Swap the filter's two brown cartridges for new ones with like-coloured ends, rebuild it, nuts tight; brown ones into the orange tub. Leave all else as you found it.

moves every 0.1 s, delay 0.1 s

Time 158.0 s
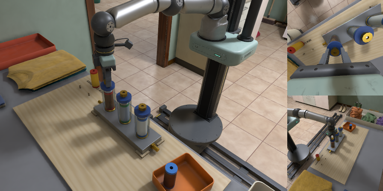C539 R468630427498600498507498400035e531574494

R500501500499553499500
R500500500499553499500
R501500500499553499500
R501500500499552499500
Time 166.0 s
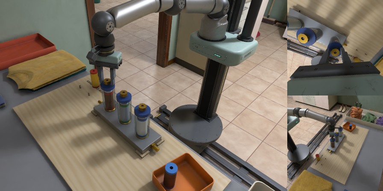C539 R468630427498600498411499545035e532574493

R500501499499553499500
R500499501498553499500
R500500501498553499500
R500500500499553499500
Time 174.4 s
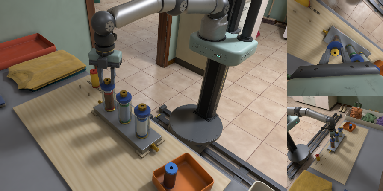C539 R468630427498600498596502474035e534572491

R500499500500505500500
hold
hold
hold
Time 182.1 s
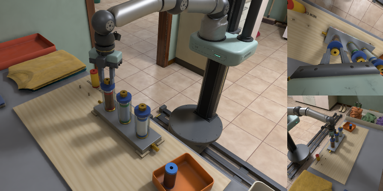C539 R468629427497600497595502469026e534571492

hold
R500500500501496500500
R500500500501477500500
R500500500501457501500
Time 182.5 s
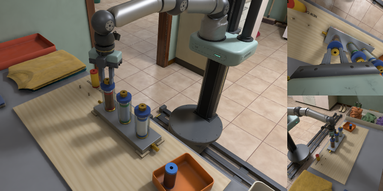C539 R468629427498600497599502484025e534573492

R500500500502448502500
R500500500502446502500
R500500500502446502500
R500499500502446503500
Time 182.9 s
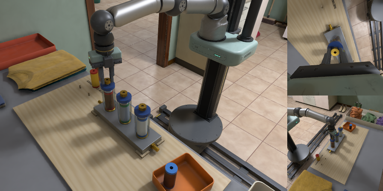C539 R468629427499600497574503567025e533574492

R500499500501446503500
R500499500501446502500
R500499500501446502500
R500499500501446502500
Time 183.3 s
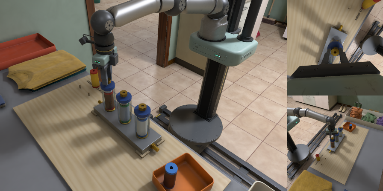C539 R468629427498600497511503599025e533573493

R500499500501446502500
R500499500501446502500
R500499500502446502500
R500499500502447502500
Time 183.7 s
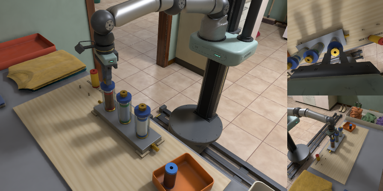C539 R468629427498600497435501576025e532573493

R500499500502446502500
R500499500502446503500
R500499500502446503500
R500499500502446503500
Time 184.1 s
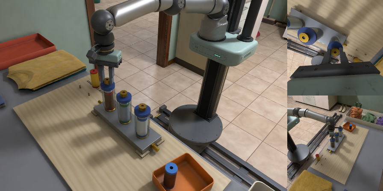C539 R468629427498600497400499505025e532573494

R500499500502446503500
R500499500502446503500
R500499500502446503500
R500499499501447502500
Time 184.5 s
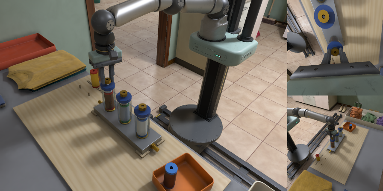C539 R468629427497600498436496423025e531572494

R500500500501447501500
R500499500502446501500
R500499500502446501500
R500499500501451501500
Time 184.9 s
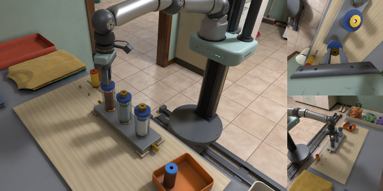C539 R468628427497600498502498400025e531573494

R500499500500470501500
hold
R500500500500498500500
hold
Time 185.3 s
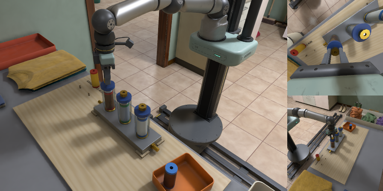C539 R468628427497600497528498404025e531572495

hold
R499492501500504500500
R499485502500509500500
R497486506500514500500
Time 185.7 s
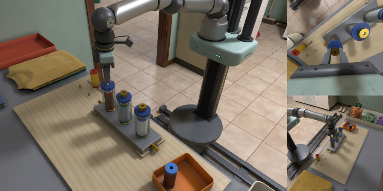C539 R467625427497600497522498402025e531572495

R495492512500517499500
R492501520501518497500
R489509525502518497500
R488515527502518498500e487491521
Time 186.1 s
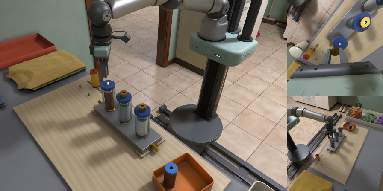C539 R464625435500600499496499400025e528569499

R488517528501518499500
R489520527500518500500
R490524524500518500500
R490526522500518500500
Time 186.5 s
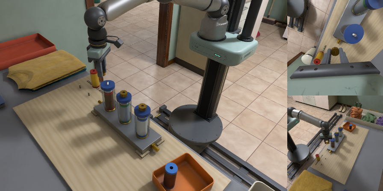C539 R459634446500600500468500405025e523564509

R491529520500518500500
R493531516500518500500
R494532513500518500500
R496534509500518500500
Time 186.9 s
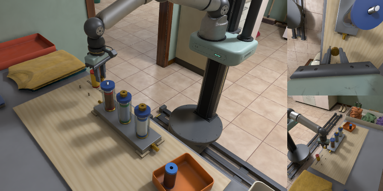C539 R456648454501600500443500418025e520566512

R497534507500518501500
R498534504500518501500
R498532502500518500500
R499526500500518500500
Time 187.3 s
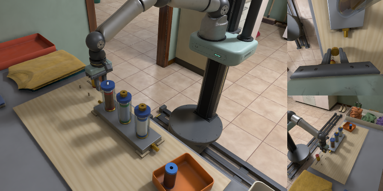C539 R454663456500600500423500437025e519573511

R500519500500517500500
R501513500500514500500
R500509500500510500500
R500504500500505500500
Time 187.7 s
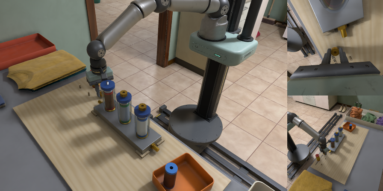C539 R454669456500600500411500455025e519577510

hold
hold
R500500500500500500517
hold
hold
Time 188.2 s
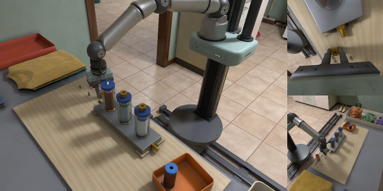C539 R454669456500600500410500456042e519577510

hold
R500498500
R501487500498503501500
R503475498497507501530
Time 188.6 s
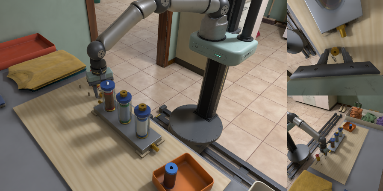C539 R455667456500600499410499457042e519574511

R508465493496511501500
R515463487494514501500
R517466486493515502500
R517471487494515501500
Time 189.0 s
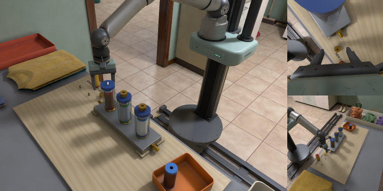C539 R460652452496600491403494476072e523558513

R516472483494515500500
R514469479493515500500
R511467474493515500500
R507467469493515499500
